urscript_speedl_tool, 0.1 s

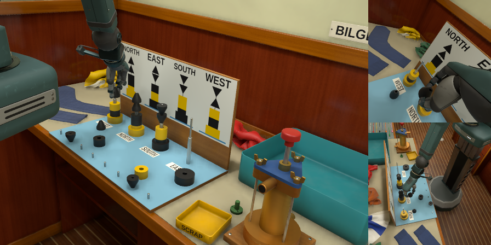R -198 417 1137, -12 99 4, 34 0 94, 15, tips 15 26 124, 15 66 125, 6 45 64. Camera 1400, 3 41 91, 100 -6 0

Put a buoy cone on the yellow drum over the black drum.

speedl(in_tool([0.158, 0.142, -0.052, -0.01, -0.03, -0.17]), a=5)
rq_move(254)
set_thumb([0.000, 0.000, 0.000])
set_index([0.000, 0.000, 0.000])
set_middle([0.000, 0.000, 0.000])
